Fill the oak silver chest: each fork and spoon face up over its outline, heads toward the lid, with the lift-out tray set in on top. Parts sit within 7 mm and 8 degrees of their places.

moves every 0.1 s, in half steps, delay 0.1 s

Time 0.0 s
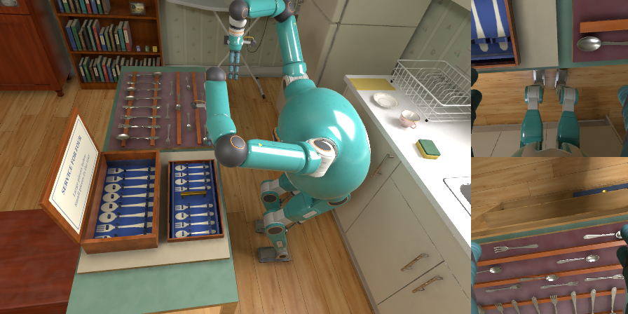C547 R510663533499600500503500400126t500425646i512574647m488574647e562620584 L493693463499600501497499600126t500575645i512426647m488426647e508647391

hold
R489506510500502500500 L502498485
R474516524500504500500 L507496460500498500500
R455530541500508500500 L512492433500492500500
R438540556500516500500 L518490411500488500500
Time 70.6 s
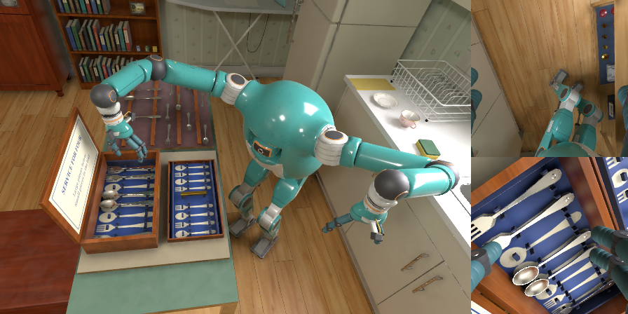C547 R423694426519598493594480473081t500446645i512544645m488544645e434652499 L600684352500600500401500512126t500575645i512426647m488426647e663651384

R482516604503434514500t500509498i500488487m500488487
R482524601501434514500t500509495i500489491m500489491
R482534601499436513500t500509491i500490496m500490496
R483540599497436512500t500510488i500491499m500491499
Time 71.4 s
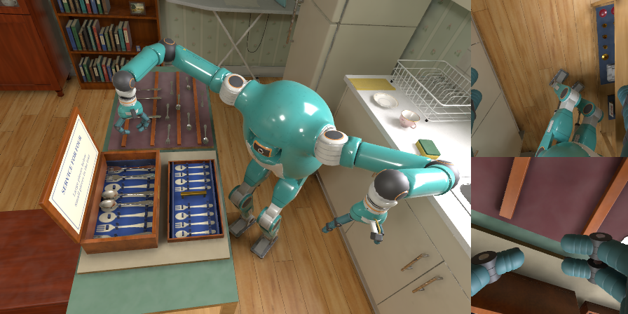C547 R415709470501600500581499559029t500471630i512516631m488516631e440654538 L600684352500600500401500512126t500575645i512426647m488426647e663651384

R494516529t500505500
Rt500507500
Rt500507500m500499500
Rt500506500
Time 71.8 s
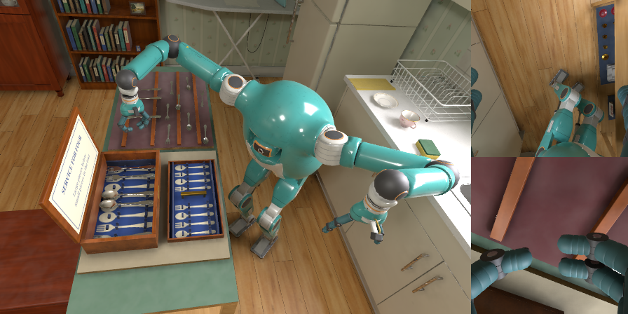C547 R413712476500600500579500562020t500478630i512515631m488515630e444653545 L600684352500600500401500512126t500575645i512426647m488426647e663651384

Rt500506500
Rt500502499i500498499m500498499 B499499497
Rt500502500i500499500m500499500 B497497488
Rt500502498i500498499m500498499 B493493474
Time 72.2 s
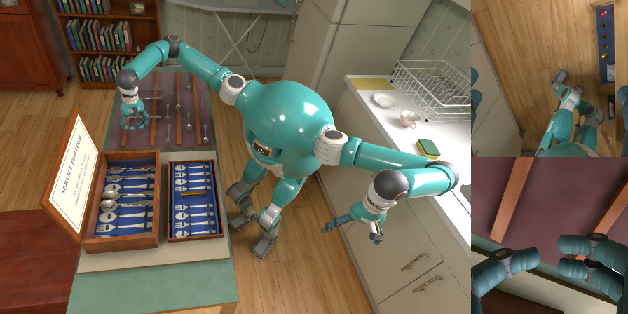C547 R413711477500600500579500561014t500483629i512514630m488514630e444653545 L599684352500600500401500513126t500575645i512426647m488426647e662651384

Rt500501500i500500501m500501500 B490488459
B486485447
B484482438
B482481432
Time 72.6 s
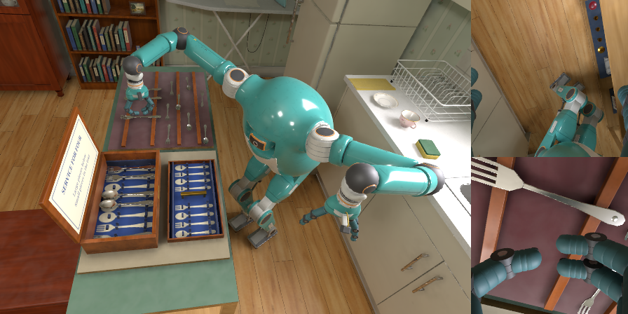C547 R413712506500600500587500550013t500484629i512514631m488514630e451653566 L580684357500600500403500526126t500575645i512426647m488426647e650651380

B481480429
B481480429
B482481433
B484483439
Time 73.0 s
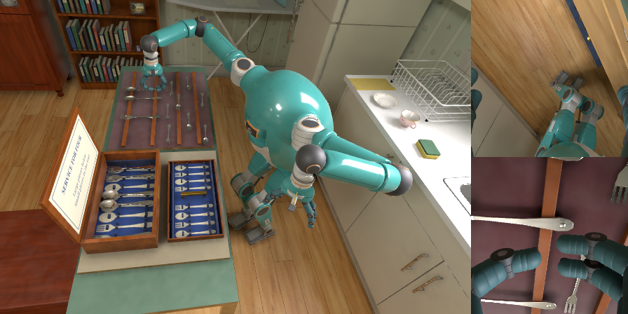C547 R421712552500600500595500530013t500484629i512514631m488514630e470653601 L552684370500600500411500546126t500575645i512426647m488426647e625651378

B487486448
B490489460
B493493474
B497497488
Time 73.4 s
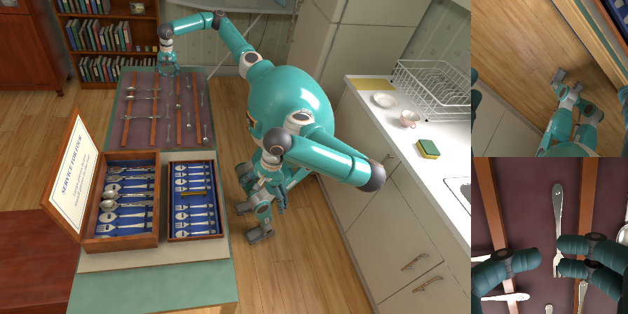C547 R431712581500600500599501516013t500484629i512514631m488514630e490653625 L535684382500600500419500558126t500575645i512426647m488426647e606651379

hold
hold
hold
hold
